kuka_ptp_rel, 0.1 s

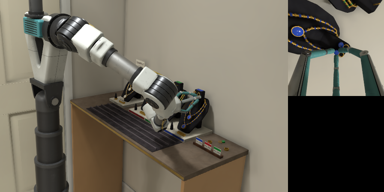R joints 40 60 -89 96 -60 -63 134, 655 -327 184, 99 -10 2, -2 1 100, 13, tips 0 -11 199, 12 8 199, -11 7 199. Torso joints 496. Base. Camera -651 -1277 722, 66 68 -32, 72 -69 4

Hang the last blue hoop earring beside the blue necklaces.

GRIP(0.0)
SET_thumb({thumb_x 0.0, thumb_y -3.0, thumb_z 0.1})
SET_index({index_x 4.1, index_y 1.9, index_z 1.1})
SET_middle({middle_x -4.1, middle_y 3.4, middle_z 1.4})
